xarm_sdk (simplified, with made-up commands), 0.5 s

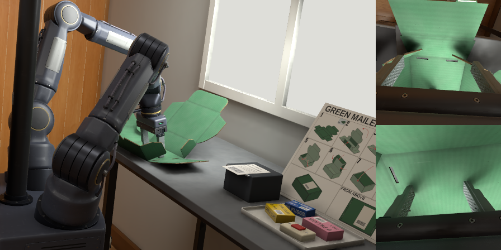R 452 153 16, 21 2 -98, -9 100 0, 80. L 453 324 90, -7 0 -100, 100 6 -7, 109. Base. Camera -486 -1507 524, 53 82 -21, 85 -51 13
right.set_servo_cartesian([452.3, 153.1, 16.5, 179.9, 12.2, -174.6])
right.set_gripper_position(618)
left.set_servo_cartesian([452.7, 323.7, 90.2, -175.7, 0.0, 93.6])
left.set_gripper_position(846)
base.move(0.0, 0.0, 0.0)

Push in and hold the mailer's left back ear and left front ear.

right.set_servo_cartesian([451.5, 152.3, 6.0, 179.6, 11.8, -174.6])
right.set_gripper_position(620)
left.set_servo_cartesian([445.2, 320.4, 82.3, -174.3, 0.1, 93.1])
left.set_gripper_position(848)
